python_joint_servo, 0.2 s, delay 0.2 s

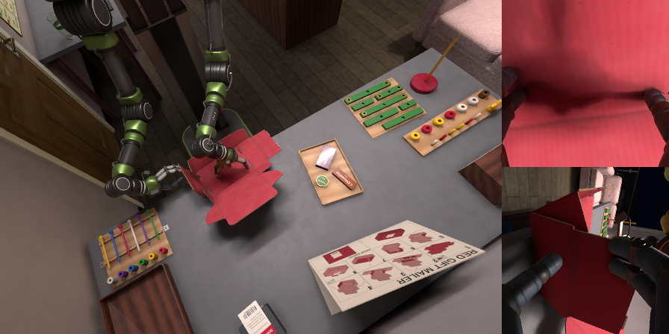R joints 31 11 86 34 -108 -121, 479 -258 877, -3 96 -28, -20 26 94, 45, tips 0 -31 146, 12 30 146, -12 30 147. L joints -38 26 67 -39 -103 -68, 551 -52 797, 11 -3 -99, 23 97 -1, 119, tips 0 68 145, 12 -71 145, -12 -66 147. Torso joints 620. Base. Camera 1036 -99 1813, -41 11 -91, 49 86 -11
right.servo_j([0.535, 0.198, 1.498, 0.599, -1.877, -2.117])
right.gripper.move(0.045)
right.move_thumb(0.000, -0.031, 0.146)
right.move_index(0.012, 0.030, 0.146)
right.move_middle(-0.012, 0.030, 0.147)
left.servo_j([-0.660, 0.455, 1.164, -0.686, -1.791, -1.194])
left.gripper.move(0.119)
left.move_thumb(0.000, 0.068, 0.145)
left.move_index(0.012, -0.071, 0.145)
left.move_middle(-0.012, -0.066, 0.147)
torso.move(0.620)
base.move(0.000, 0.000, 0.000)

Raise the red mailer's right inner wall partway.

right.servo_j([0.443, 0.096, 1.684, 0.571, -1.806, -2.024])
right.move_thumb(0.000, -0.032, 0.146)
right.move_middle(-0.012, 0.031, 0.147)
left.servo_j([-0.665, 0.454, 1.142, -0.693, -1.778, -1.179])
left.gripper.move(0.116)
left.move_thumb(0.000, 0.067, 0.146)
left.move_index(0.012, -0.066, 0.147)
